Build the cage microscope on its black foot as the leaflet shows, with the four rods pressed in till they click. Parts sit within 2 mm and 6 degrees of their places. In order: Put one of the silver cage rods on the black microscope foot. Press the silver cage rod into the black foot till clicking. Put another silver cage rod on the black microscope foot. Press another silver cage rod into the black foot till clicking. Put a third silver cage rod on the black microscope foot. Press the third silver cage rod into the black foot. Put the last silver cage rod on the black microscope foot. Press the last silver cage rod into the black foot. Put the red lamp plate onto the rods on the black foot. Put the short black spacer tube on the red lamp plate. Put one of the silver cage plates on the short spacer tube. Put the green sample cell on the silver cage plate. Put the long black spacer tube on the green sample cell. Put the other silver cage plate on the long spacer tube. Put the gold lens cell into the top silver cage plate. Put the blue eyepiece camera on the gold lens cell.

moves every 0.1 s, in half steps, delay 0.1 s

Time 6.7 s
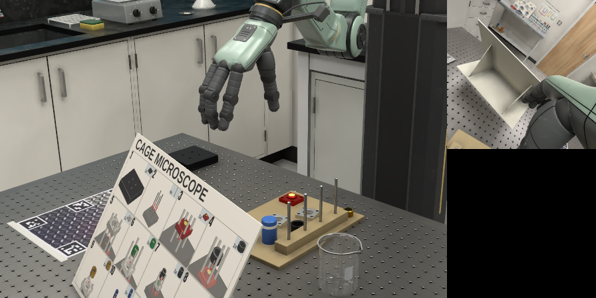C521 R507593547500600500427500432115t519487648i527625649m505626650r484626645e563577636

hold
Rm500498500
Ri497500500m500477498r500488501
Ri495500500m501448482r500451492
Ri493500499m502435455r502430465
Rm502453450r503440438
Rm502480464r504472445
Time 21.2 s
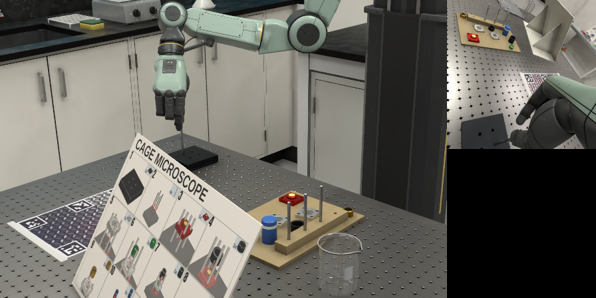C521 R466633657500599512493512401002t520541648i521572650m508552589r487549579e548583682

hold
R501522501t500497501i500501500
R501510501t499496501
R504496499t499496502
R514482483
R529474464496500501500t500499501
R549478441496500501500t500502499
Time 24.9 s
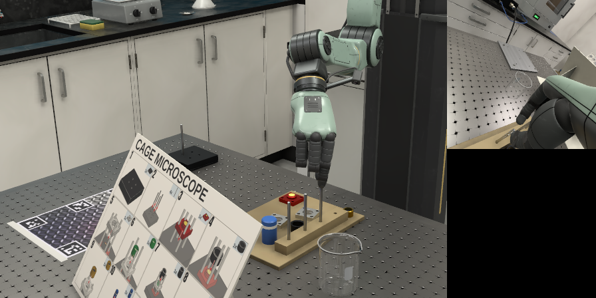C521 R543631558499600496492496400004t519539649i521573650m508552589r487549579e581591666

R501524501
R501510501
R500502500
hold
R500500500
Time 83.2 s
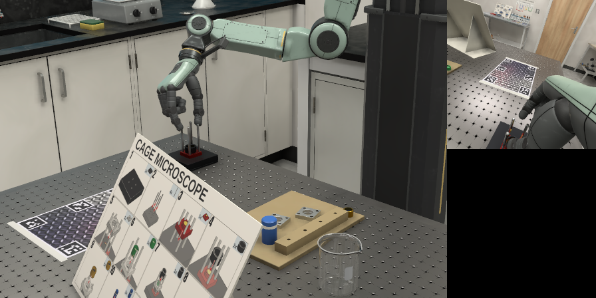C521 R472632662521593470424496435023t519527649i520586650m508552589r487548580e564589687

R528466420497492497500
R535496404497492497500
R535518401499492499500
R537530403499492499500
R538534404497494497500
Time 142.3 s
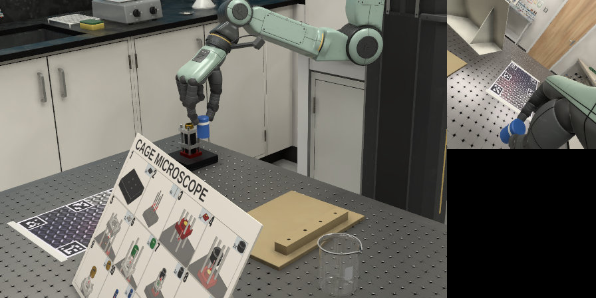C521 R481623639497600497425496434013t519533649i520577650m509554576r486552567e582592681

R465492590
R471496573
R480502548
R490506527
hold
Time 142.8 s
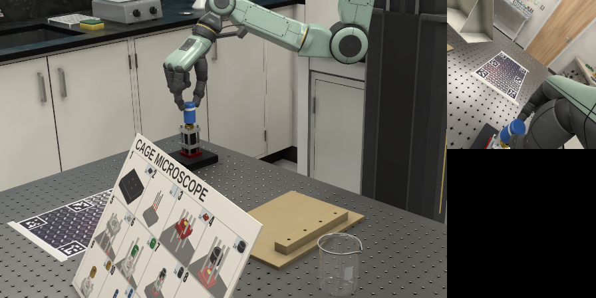C521 R472622661497600497425496434013t519533649i520577650m509554576r486552567e575591683

hold
hold
R500500500
R500502500
hold
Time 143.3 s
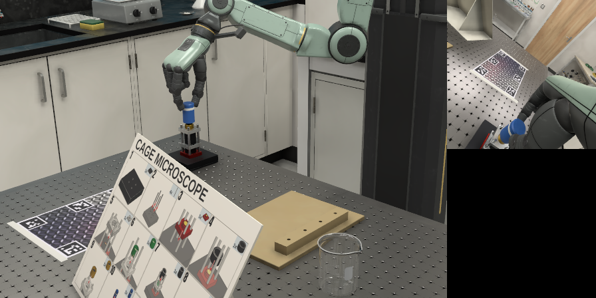C521 R472622662497600498424497435013t519533649i520577650m509554576r486552567e575591684

R501506501
R501510501
R501512501499500499500
R500510500
R500510500
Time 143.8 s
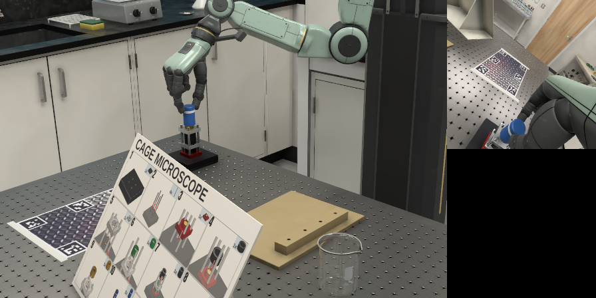C521 R472624662498600498424497435013t519533649i520577650m509554576r486552567e575591684

R500508500
R500506500
hold
hold
hold
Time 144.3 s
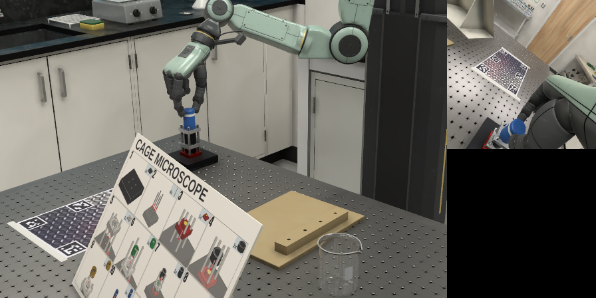C521 R472626662498600497424497435013t519533649i520577650m509554576r486552567e576591684

Rt500504499i501495499
Rt499500500i500499500
Rt500499500i500501500
hold
Rt501499500i500501500
Ri500501500
Rt500495500i499505500m500500501r500500501
Rt500492500i499509500m500499506r500498505
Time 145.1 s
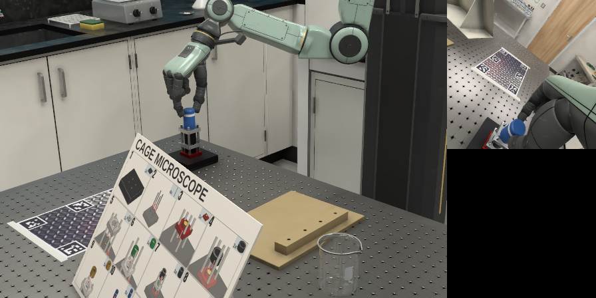C521 R472626662498600497424497435017t520531649i520580651m509554576r486552567e576591684

Rt500494500i499507499m499499507r501497508
Rt500498500m499500507r501497508
Rm499500507r500499506
Rm500499506r500499504
R500494500r500500503
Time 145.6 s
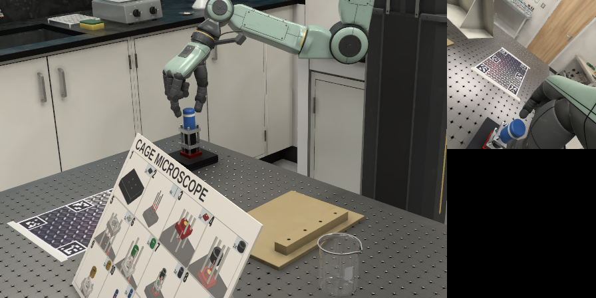C521 R472626662498600497424497435026t519525649i519588650m508553587r486549578e576591684

R500486500m500500502
R499468504m500500502r500500501
R496446510
R488432525m500500501
R482432545
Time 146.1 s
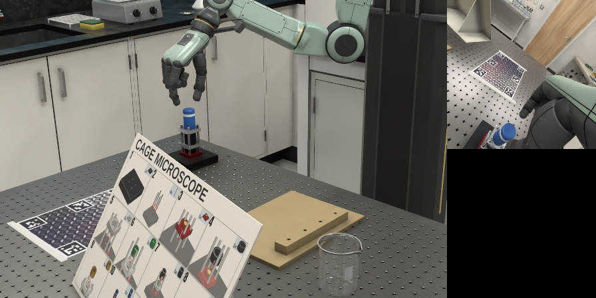C521 R471617664498600497424497435026t519525649i519588650m508552590r487548579e573591684

R481444546
R485464537
R491484523
hold
R500498500
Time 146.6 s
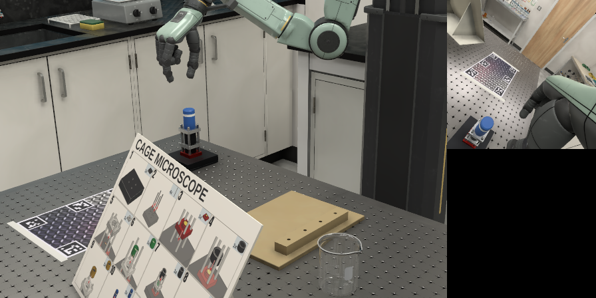C521 R468606673498600497424497435026t519525649i519588650m508552590r487548579e564589687

hold
hold
hold
hold
hold
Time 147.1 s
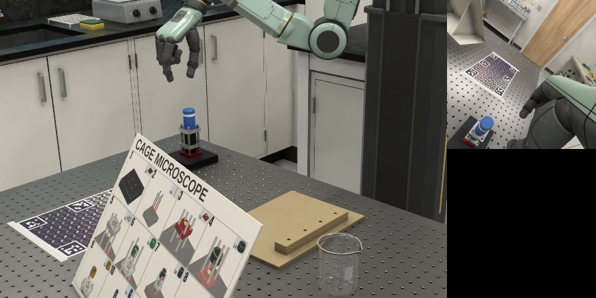C521 R467606673498600497424497435026t519525649i519588650m508552590r487548579e564589687

hold
hold
hold
hold
hold
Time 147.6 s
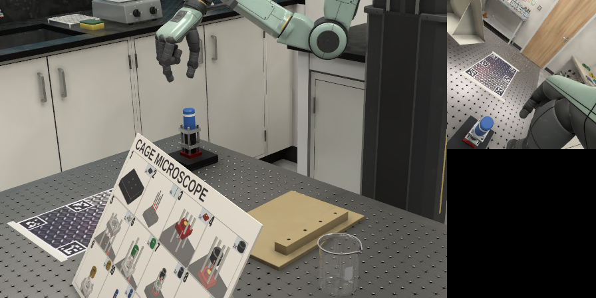C521 R467606673498600497424497435026t519525649i519588650m508552590r487548579e564589687

done
